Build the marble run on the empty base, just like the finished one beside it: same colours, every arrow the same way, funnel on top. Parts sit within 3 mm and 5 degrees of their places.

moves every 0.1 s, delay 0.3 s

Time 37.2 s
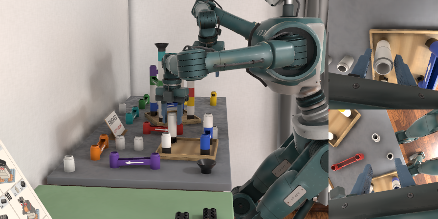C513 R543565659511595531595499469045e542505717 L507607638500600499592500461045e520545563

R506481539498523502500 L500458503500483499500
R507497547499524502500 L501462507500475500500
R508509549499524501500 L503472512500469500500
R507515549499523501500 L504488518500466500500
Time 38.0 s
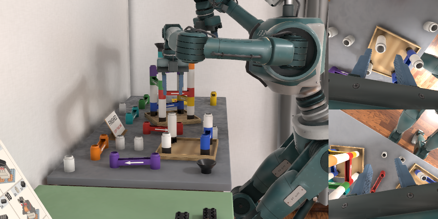C513 R548547686522597514555499417045e566499748 L508582643500600500600500509045e519532568

R506518549500523502500 L489534536500464500500
R506518549500524503500 L484533536500464500500
R506518550501524503500 L481531535500464500500
R505518551501523502500 L480527532500466501500
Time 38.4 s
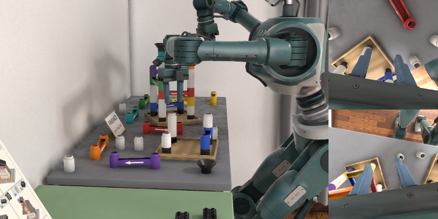C513 R551554708521598504523499403045e584512765 L508593657500600499581500559045e517537581

R505517550501523502500 L481523527500468501500
R505517551501523503500 L484518521501474501500
R505517551502523503500 L488512514501482501500
R505517551502523502500 L492507508501490501500
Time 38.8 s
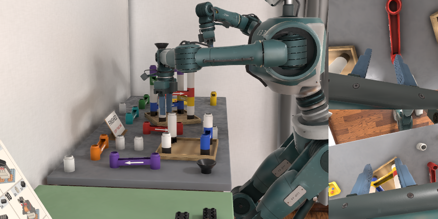C513 R553562729517598497487499401045e603528773 L501607672501600499540501592045e519545599

R505518552502524502500 L497503504
R505518552503524502500e521518496
R505517552503523502500e516516496 L500500500500500500500
R504517552503523502500
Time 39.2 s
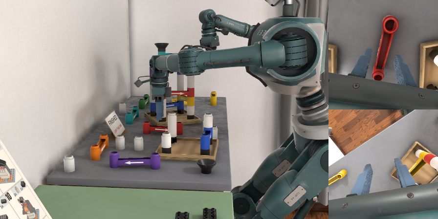C513 R556570751512599493454499411045e618540773 L496612679500600500512500599045e522548608

R504517553503523502500
R505517553503523502500
R505517553504523502500
R505516553504523501500
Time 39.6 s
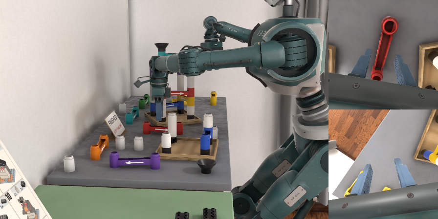C513 R558578773506599492425499433045e626547771 L496613679500600500511500599045e522548608

R505516554504524501500
R504517553504523501500
R504519552504520501500
R504523550503517500500
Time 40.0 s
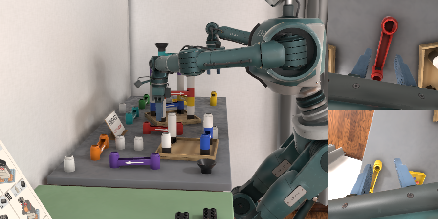C513 R561585796502600494407499463045e628547771 L496613679500600500511500599045e522548608

R504528547503515500500
R503531539503513500500
R501532528503510501500
R500529518502507501500
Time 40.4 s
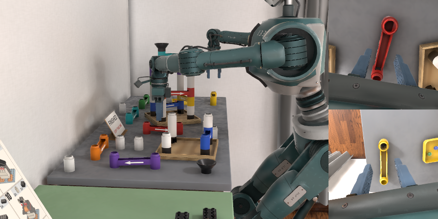C513 R563594818500600497400500493045e622543772 L496613679500600500511500599045e522548608

R499523509502504500500
R498515504
hold
hold
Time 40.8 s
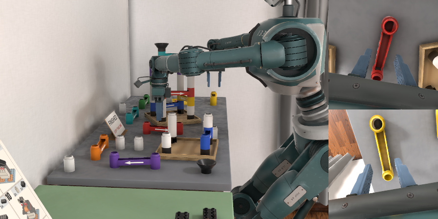C513 R565608830499600499400499510045e613540774 L496613679500600500511500599045e522548608

hold
hold
R500511500 L500509500
R500522500 L500519500
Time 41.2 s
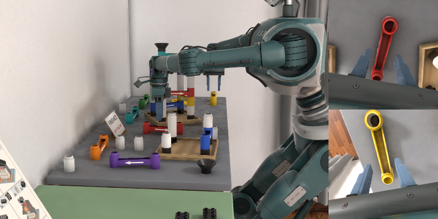C513 R564612831499600500401499511045e611540774 L496613679500600500511500599045e522548608

R499526500500501500500 L500526501
R499525500 L500526500
R500520500 L500521500
R500514500 L500514500
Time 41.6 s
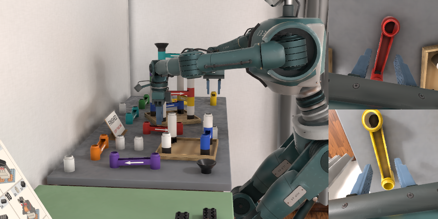C513 R564618831500600500401500511045e609540774 L496618679500600500511500599045e523551609

R500507500 L500507500
L500503500
hold
R500500500500500500460 L500500500500500500460
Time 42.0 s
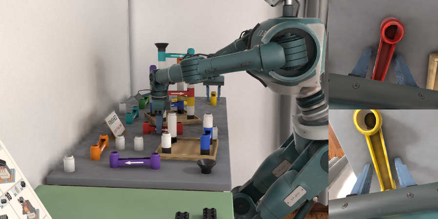C513 R564626831500600500401500512045e604542773 L496626679500600500511500599045e524555610

R500500500500500500460 L500500500500500500460
R500500500500500500461 L500500500500500500460
L500500500500500500465
hold
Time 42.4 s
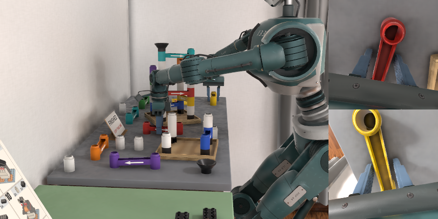C513 R564626831499600500401499512034e604542773 L496626679500600500511500599039e524556610

hold
R500498500 L500498500
R500492500 L500491499
R500483500 L502482497
